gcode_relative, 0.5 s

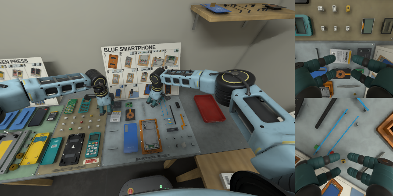R 555 -120 26, -1 0 -100, -65 76 1, 13, tips 19 -15 109, 19 15 109, -19 15 109, -19 -15 109. L 512 157 75, 0 0 -100, 100 -2 0, 31, tips 19 23 109, 19 -24 109, -19 -24 109, -19 24 109. Base. Head -8 50. Camera 131 -10 600, 63 -8 -77, -13 -99 0

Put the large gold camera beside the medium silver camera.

T1 G91 G1 X0.4 Y0.2 Z-3.1 A0.0 B0.0 C0.3 S13.0
T2 G91 G1 X0.0 Y0.0 Z0.0 A0.0 B0.0 C0.0 S30.6
